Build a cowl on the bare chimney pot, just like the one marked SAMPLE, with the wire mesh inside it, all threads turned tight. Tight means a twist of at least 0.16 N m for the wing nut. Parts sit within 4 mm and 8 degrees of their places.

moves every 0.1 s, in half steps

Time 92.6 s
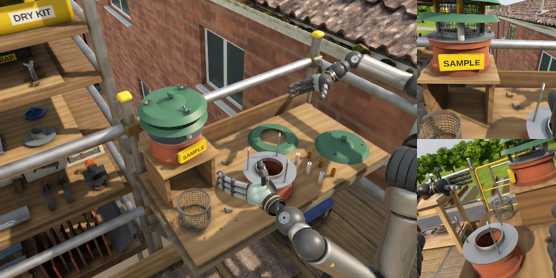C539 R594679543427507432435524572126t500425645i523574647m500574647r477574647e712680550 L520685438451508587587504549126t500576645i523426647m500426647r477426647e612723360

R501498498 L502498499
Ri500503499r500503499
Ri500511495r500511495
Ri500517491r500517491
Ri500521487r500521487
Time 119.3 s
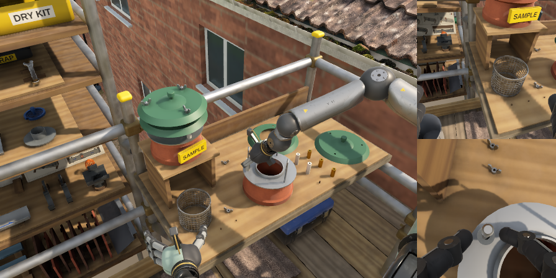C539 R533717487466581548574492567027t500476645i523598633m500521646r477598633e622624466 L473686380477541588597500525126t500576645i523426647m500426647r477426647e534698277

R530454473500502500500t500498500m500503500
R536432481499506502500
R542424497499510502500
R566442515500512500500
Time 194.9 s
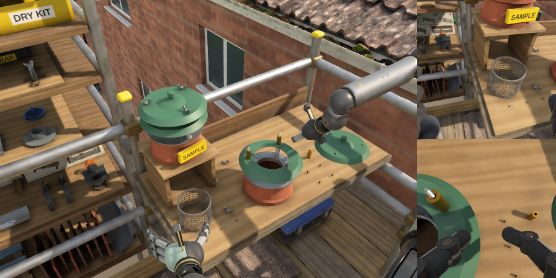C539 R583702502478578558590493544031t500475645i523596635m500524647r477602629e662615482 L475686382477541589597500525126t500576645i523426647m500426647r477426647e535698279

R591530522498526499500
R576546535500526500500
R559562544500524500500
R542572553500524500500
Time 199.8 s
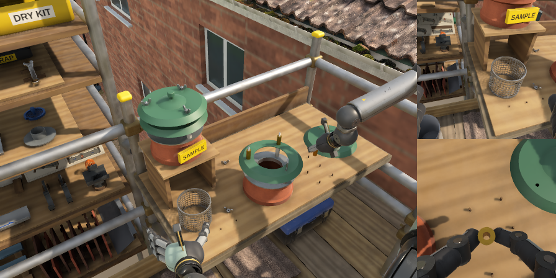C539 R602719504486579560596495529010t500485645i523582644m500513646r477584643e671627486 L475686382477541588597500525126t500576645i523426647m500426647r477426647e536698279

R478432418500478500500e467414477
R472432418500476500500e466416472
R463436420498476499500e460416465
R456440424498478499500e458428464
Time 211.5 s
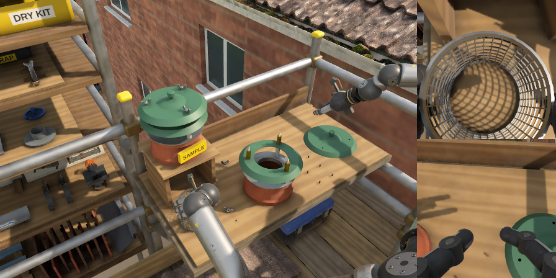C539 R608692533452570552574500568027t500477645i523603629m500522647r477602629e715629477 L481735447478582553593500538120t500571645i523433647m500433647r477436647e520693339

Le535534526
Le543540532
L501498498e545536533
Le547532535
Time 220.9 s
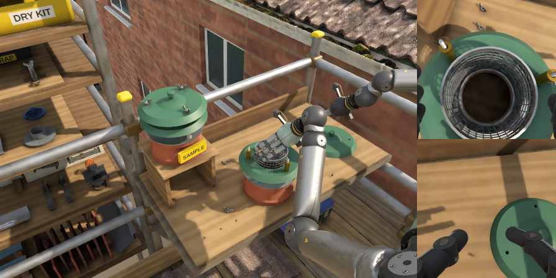C539 R617704540468573560588500547040t500470645i523603629m500529647r477602629e710631479 L555696485461582543574500567126t500575645i523426646m500426647r477426646e558694384

R550568538495546495500e451508520 L441480441503498503500
R550568538495546495500e442506522 L426494427503498503500
R548566538495546495500 L425496424503498505500
R550568538495546495500 L425498424503498505500e470534440
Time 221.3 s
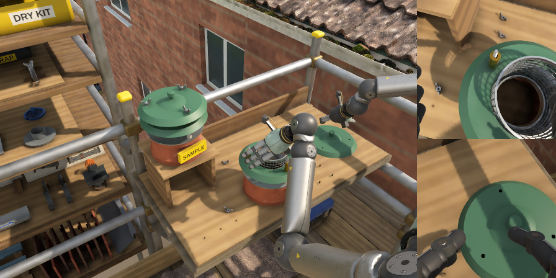C539 R627717548489576564598498519043t500469645i523603629m500530647r477602629e700632483 L542693473459580544573500568126t500576645i523426646m500426647r477426646e550700373

R548564538495542495500 L426498427505498505500e478534442
R539554531497534497500 L427498425505498505500e480532441
R526534519499524498500 L426496427503496505500e484526444
R514516508501514498500 L426496427503496505500
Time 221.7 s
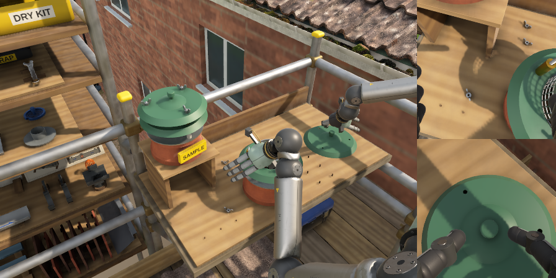C539 R637731557511578561599495489043t500469645i523603629m500530647r477602629e689637486 L524693456455577546572501569126t500576645i523426646m500426647r477426646e545707360

L423496424505498505500
R501496496500500500500 L425498424505498503500
L425496424505496503500
L426496427503496505500
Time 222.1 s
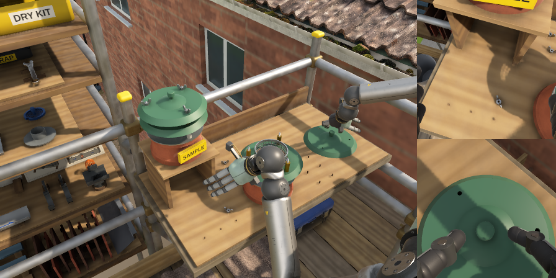C539 R638732557512578561599495486043t500469645i523603629m500530647r477602629e688637486 L507693440452574548571500571126t500576645i523426646m500426647r477426646e547713349

L426498427503498505500
L424498426505498505500
L425496424505496505500
L425496424505496505500
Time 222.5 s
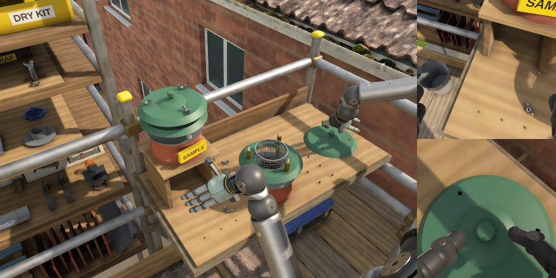C539 R638732557512578561599495487043t500469645i523603629m500530647r477602629e688637486 L491692425449570550570500572126t500576645i523426646m500426647r477426646e553718345

L424496426505498505500
L424496426503498505500
L426496427503496505500
L428498429503496505500
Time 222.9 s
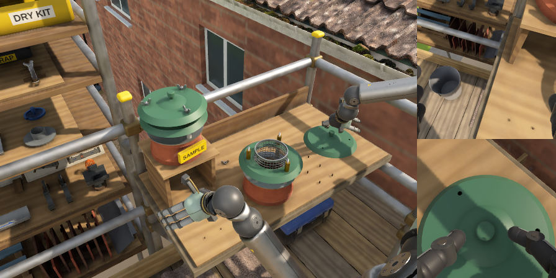C539 R638732557512578561599495487043t500469645i523603629m500530647r477602629e688637486 L476692411447568551569500572126t500576645i523426646m500426647r477426646e560718352

L433498435503496505500
L448496447503496505500
L466498464
L484498481
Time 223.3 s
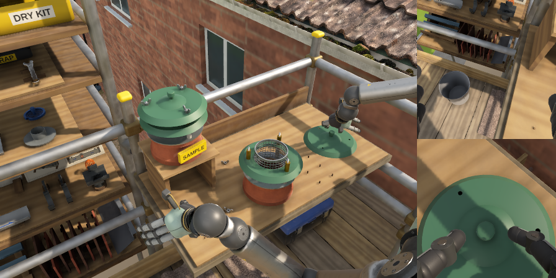C539 R637732557512578561599495487043t500469645i523603629m500530647r477602629e688637486 L463692399444565551568500574126t500576645i523426646m500426647r477426646e560715359

L494498492
hold
L501498498502500501500
hold
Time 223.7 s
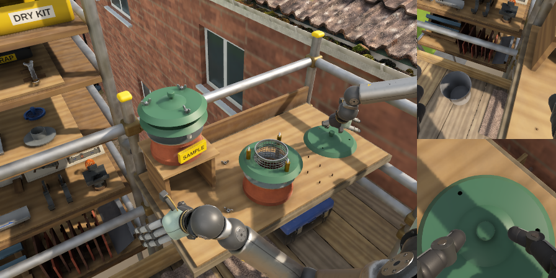C539 R638732557512578561599495487043t500469645i523603629m500530647r477602629e688637486 L462692398444564551568500574126t500576645i523426646m500426647r477426646e560715359

hold
hold
L499500496
R501506502
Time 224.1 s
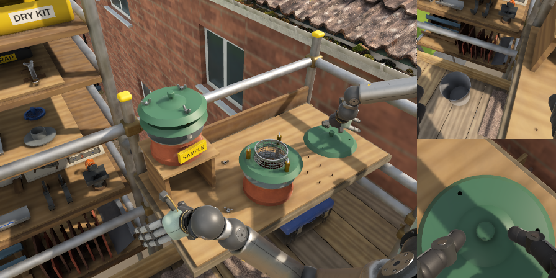C539 R638732557512578561599495487043t500469645i523603629m500530647r477602629e688637486 L462692398443564552567500574126t500576645i523426646m500426647r477426646e560715360

R504524509
R504534509t500504500m500496500
R502534507t500504499i500499501m500494499r500499501e491530502
R501528502t500502500m500499500r500501500e498532501
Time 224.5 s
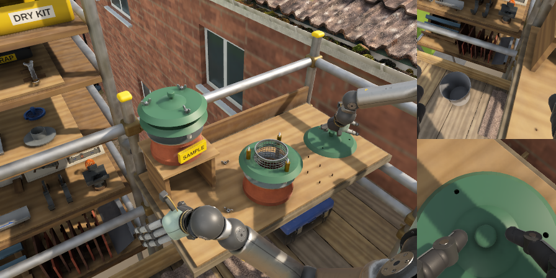C539 R638739559512578561599495487037t500471645i523603629m500526646r477602629e686641487 L462692398443564552568500574126t500576645i523426646m500426647r477426646e560715360

R504526501t500502499m500497499
R502518501t500501500m500500501
Rm500499500
hold
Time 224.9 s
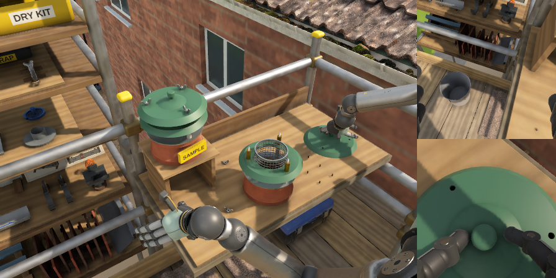C539 R638743560512578561599495487036t500472645i523602630m500526647r477602630e686644487 L462692398443564552567500574126t500576645i523426646m500426647r477426646e561714360

Rt500501500m500498500
R501498496t500504500m500495500
Rt500505500
Rm500495500
Rt500504500m500495500
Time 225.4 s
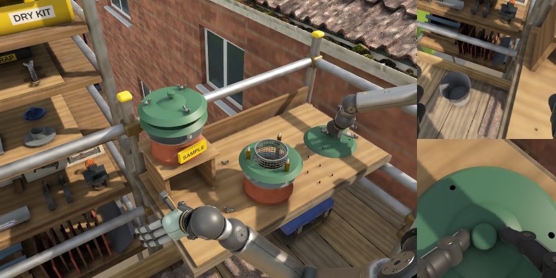C539 R638743559512578561599495487028t500476645i523602630m500522647r477602630e686644487 L462692398443564552568500574126t500576645i523426646m500426647r477426646e561714360

Rt500499500m500495500
Rt500499500m500495500
Rt500501500m500499500
Rt500507499i500499501m500492497r500499500
Rt500512496i500496504m500484493r500497503
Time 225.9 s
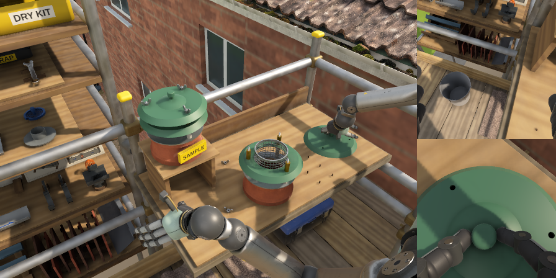C539 R638743559512578561599495487023t500476645i523602630m500517647r477602630e686644487 L462692398443564552567500574126t500576645i523426646m500426647r477426646e561714360

Rt500516495i500494505m500478490r500494505
Rt500514495i500493505r500493505
Rt500514495i500494505r500493505
Rt500514495i500493505r500493505
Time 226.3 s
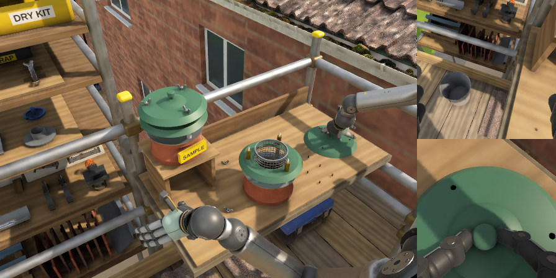C539 R638743560512578561599495487019t500479645i523595635m500516646r477593637e686644487 L462692398443564552568500574126t500576645i523426646m500426647r477426646e561714360

Ri500493504r500493504
Ri500494504r500493504
Ri500493504r500495503
R501496498i500493504r500494503
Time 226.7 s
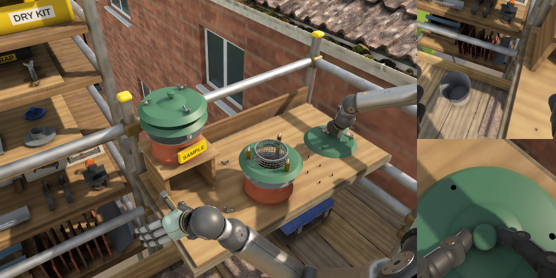C539 R638743560512578561599495487019t500479645i523588640m500516646r477585642e686644487 L462692398443564552567500574126t500576645i523426646m500426647r477426646e561714360

R501494498
Ri500496502
Ri500496502r500496501
hold
hold
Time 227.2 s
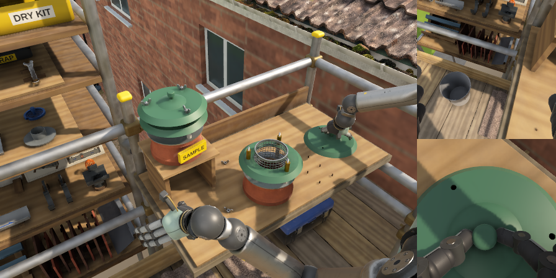C539 R638743560512579561599495487019t500479645i523580644m500516646r477578644e686644487 L462692398443564552568500574126t500576645i523426646m500426647r477426646e561714360

R499474496
R498452493
R491440481500494500500 L501498496
R481438464500486500500
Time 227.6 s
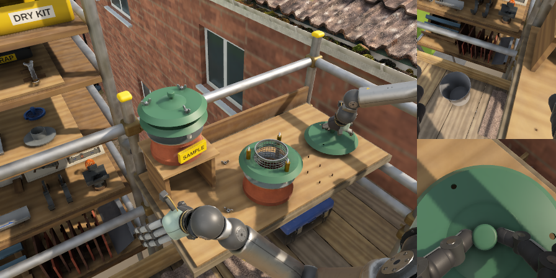C539 R638735558511579561599495488019t500479645i523579645m500516646r477578644e689641486 L462692398443564552568500574126t500576645i523426646m500426647r477426646e561714360

R472430449500480500500
R466424439500476500500
R465420437500474500500
R463420436500474500500
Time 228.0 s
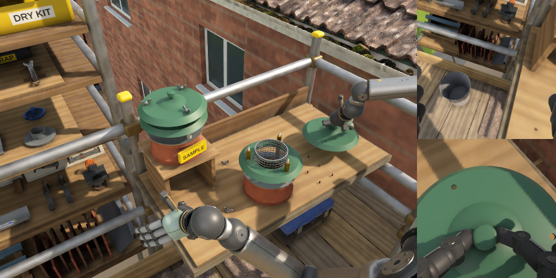C539 R631720547500578562600495505019t500479645i523579645m500516646r477578644e697635484 L462692398443564552568500574126t500576645i523426646m500426647r477426646e561714360

R463420436500474500500e517468492
R463420436500474500500
R465420437500476500500
R463420436500474500500
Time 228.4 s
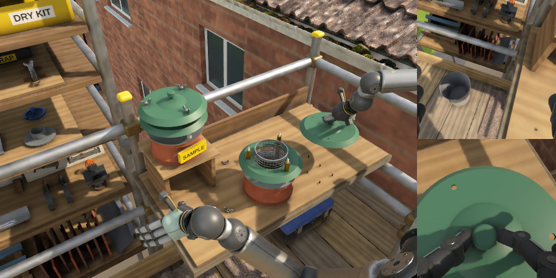C539 R623704534489578561597495524019t500479645i523579645m500516646r477578644e702629482 L462692398443564552567500574126t500576645i523426646m500426647r477426646e560715360

R461422436500474500500
R457426437500474500500
R449432437500472500500e485458496
R442440437500472500500e476450496
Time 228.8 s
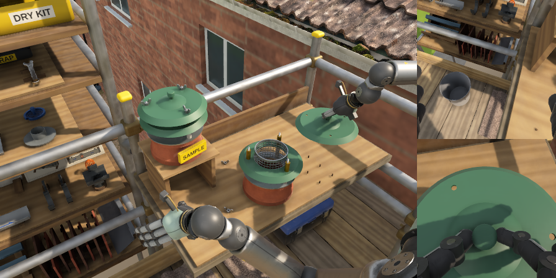C539 R615690522478578558591495541019t500479645i523579645m500516646r477578644e702623481 L462692398443564552567500574126t500576645i523426646m500426647r477426646e560715360

R434446437500470500500e468458498
R430456438498470499500e460470502
R423466440500470500500e451474504
R417476445500472500500e445480506
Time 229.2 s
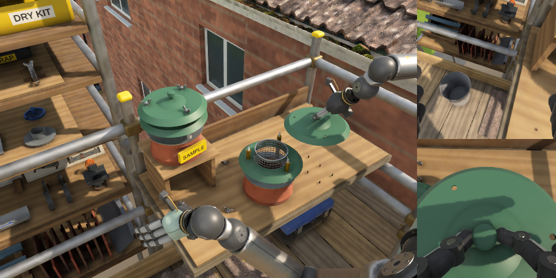C539 R597680508465578551578495562019t500479645i523579645m500516646r477578644e694615481 L462692398443564552567500574126t500576645i523426646m500426647r477426646e560714360

R410490449500472500500e438484506
R407498453499472502500e434490505
R408504455499474502500e432496505
R410504457499474502500e432506505
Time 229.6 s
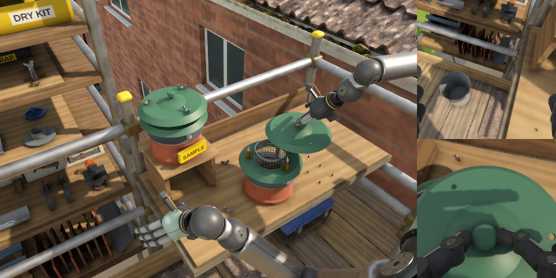C539 R577679498455579543564495576019t500479645i523579645m500516646r477578644e681612482 L462692398443564552567500574126t500576645i523426646m500426647r477426646e560715360

R410506457500474500500
R415508461500476500500
R430506467501480502500
R453510475501486502500
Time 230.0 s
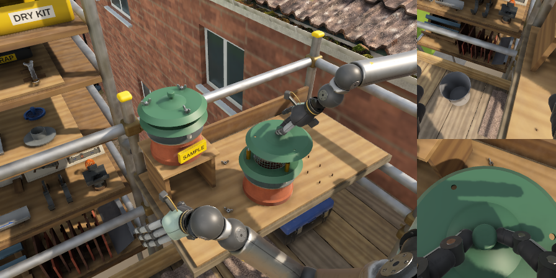C539 R560681491449579535551495586019t500479645i523579645m500516646r477578644e667613482 L462692398443564552567500574126t500576645i523426646m500426647r477426646e560715360

R477520486499492502500
R491528494
R502520499
R503506497
